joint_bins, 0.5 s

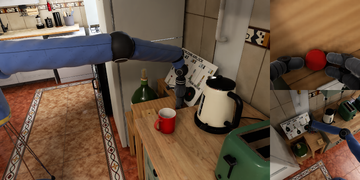R joints 91 32 -124 45 -65 23 78, 980 -534 10, 0 0 -100, 87 49 0, 43, tips 0 -33 159, 15 32 160, -15 32 160. Torso joints 719. Base. Camera 143 -1080 716, 57 65 -50, 73 -68 -6

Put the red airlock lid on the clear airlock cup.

126 127 128 126 129 128 128 61 128 129 128 128 126 128 128 125 128 128 128 128 128
